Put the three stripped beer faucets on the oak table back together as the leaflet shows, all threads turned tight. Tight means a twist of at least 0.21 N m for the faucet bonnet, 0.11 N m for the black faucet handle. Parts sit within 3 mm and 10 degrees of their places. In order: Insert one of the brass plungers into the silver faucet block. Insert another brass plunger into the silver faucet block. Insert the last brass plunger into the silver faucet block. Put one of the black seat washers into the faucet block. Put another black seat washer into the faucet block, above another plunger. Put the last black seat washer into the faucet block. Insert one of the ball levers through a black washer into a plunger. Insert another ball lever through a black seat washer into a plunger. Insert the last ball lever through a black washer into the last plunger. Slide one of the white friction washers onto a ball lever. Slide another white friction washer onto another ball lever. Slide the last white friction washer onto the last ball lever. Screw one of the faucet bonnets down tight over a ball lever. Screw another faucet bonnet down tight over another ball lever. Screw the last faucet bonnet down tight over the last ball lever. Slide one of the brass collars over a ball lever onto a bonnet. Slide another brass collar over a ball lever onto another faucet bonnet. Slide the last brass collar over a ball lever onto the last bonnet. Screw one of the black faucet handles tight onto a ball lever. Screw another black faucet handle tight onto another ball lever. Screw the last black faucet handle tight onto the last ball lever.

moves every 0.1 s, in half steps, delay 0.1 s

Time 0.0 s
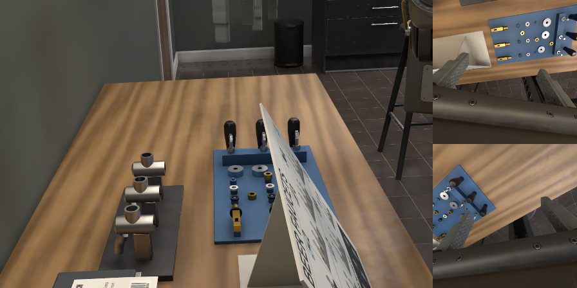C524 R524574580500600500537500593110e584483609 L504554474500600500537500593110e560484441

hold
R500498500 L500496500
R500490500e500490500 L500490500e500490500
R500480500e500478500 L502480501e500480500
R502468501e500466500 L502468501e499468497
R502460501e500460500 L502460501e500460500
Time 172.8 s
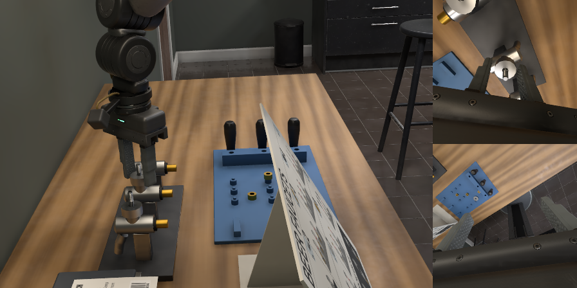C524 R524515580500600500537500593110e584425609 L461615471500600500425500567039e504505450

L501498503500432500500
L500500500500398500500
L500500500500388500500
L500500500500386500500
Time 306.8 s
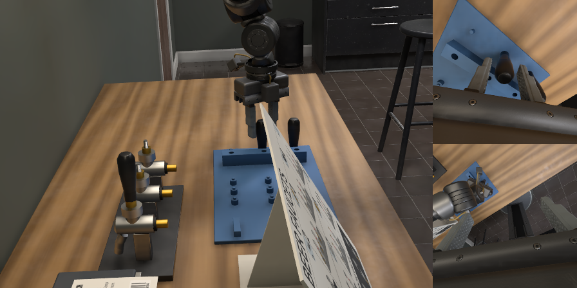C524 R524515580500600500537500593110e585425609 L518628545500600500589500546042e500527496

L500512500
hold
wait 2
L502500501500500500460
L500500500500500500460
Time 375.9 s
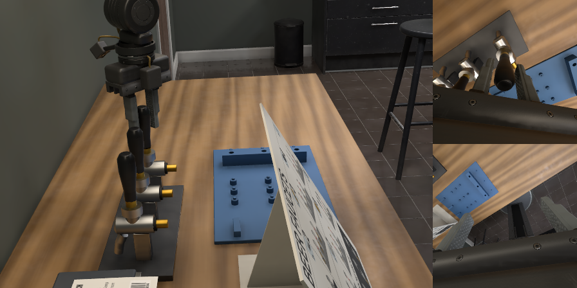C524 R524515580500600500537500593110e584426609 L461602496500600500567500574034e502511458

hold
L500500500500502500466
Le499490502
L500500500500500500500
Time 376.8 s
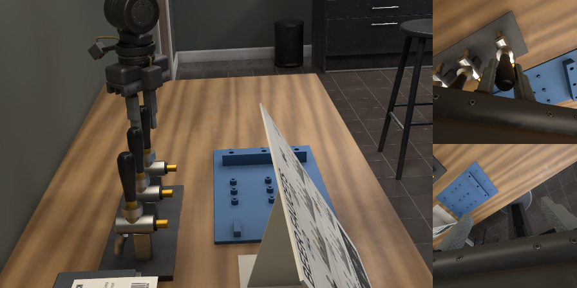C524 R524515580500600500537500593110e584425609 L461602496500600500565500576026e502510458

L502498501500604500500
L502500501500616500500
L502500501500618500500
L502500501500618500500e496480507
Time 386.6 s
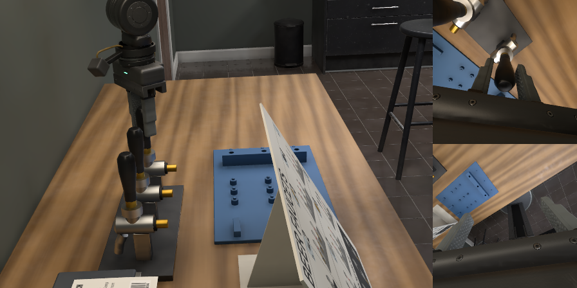C524 R524515580500600500537500593110e584426609 L461603496500600500443500582036e500497464

hold
L502498501
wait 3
L500488500
L500472500
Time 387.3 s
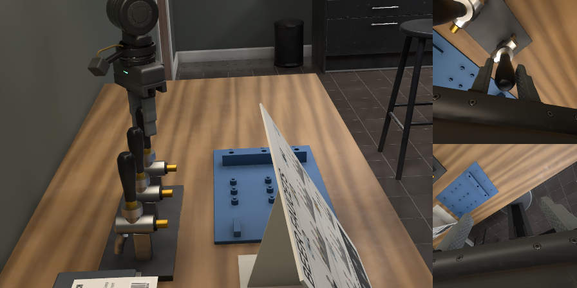C524 R524515580500600500537500593110e584426609 L461602496500600500443500582036e500497464

L500448500
L504430501500500500534
L510418503
L522414505
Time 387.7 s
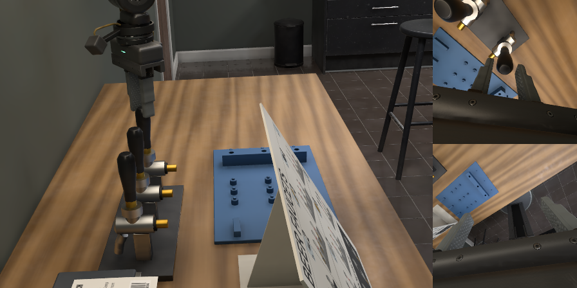C524 R524515580500600500537500593110e584426609 L461591496500600500443500582040e501491462

L537426507
L551442510
L561462513
L565478514
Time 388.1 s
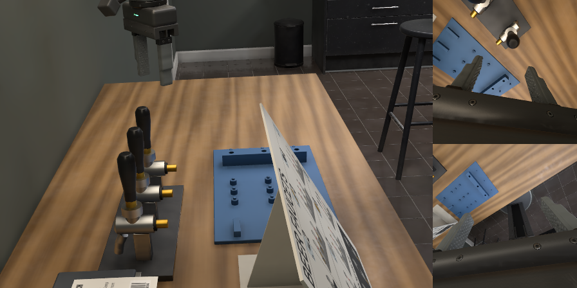C524 R524515580500600500537500593110e584426609 L469577498499600500443499582070e505481456

L565494514
L559506512
L547514510
L533516508
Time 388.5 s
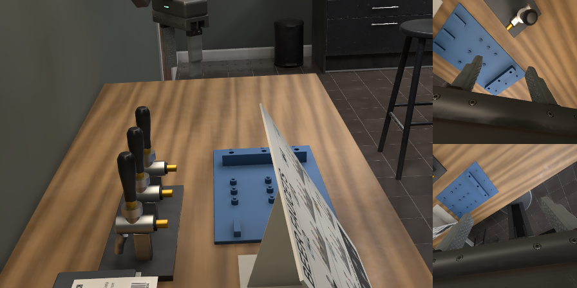C524 R524515580500600500537500593110e584426609 L482576500499600500443500582070e507479452

L520512504
L510508501
hold
hold
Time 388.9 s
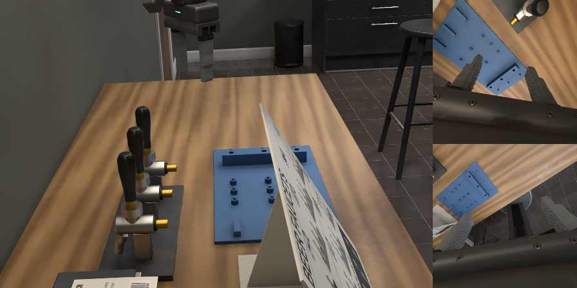C524 R524515580500600500537500593110e584426609 L485579501500600500443500582070e507481451

hold
hold
hold
hold
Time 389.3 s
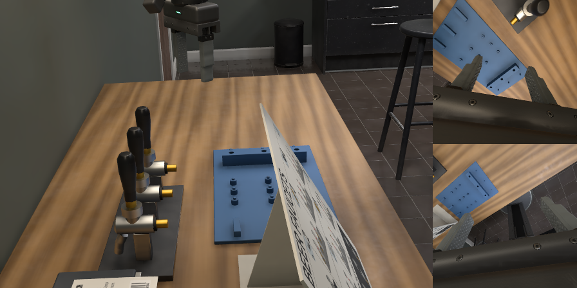C524 R524515580500600500537500593110e584426609 L485579501500600500443500582070e507481451

hold
hold
hold
hold
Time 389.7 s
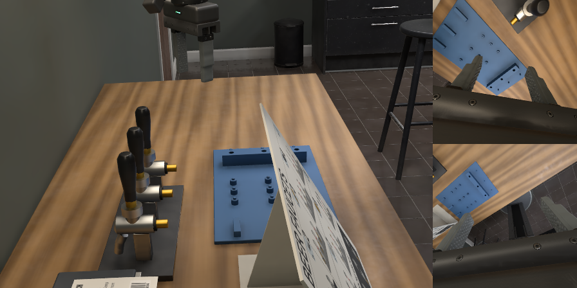C524 R524515580500600500537500593110e584426609 L485579501500600500443500582070e507481451

done
